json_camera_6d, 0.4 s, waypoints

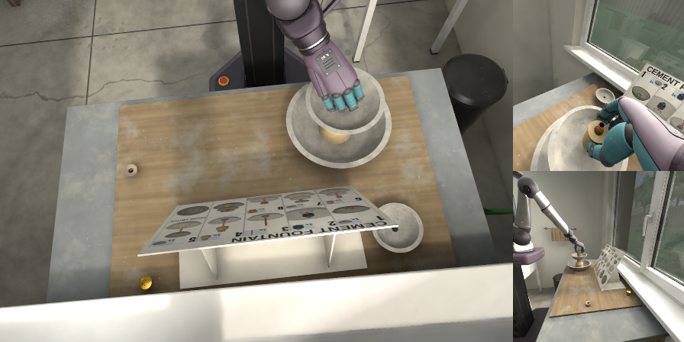R 187 -166 761, 35 20 91, 44 83 -35, 32, tips 15 22 124, 21 69 125, 4 70 126, -13 64 122, -28 66 109. Base. Camera 871, -6 -34 -94
{"arm": {"position": [0.187, -0.166, 0.761], "rotation": [0.826, -0.525, -0.204, 0.440, 0.827, -0.350], "gripper": 0.032, "thumb": [0.015, 0.022, 0.124], "index": [0.021, 0.069, 0.125], "middle": [0.004, 0.070, 0.126], "ring": [-0.013, 0.064, 0.122], "little": [-0.028, 0.066, 0.109]}, "base": [0.000, 0.000, 0.000]}

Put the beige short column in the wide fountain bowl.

{"arm": {"position": [0.188, -0.161, 0.775], "rotation": [0.827, -0.524, -0.202, 0.439, 0.828, -0.350], "gripper": 0.018, "thumb": [0.015, 0.039, 0.120], "index": [0.021, 0.060, 0.122], "middle": [0.004, 0.062, 0.123], "ring": [-0.013, 0.064, 0.122], "little": [-0.028, 0.065, 0.109]}, "base": [0.000, 0.000, 0.000]}
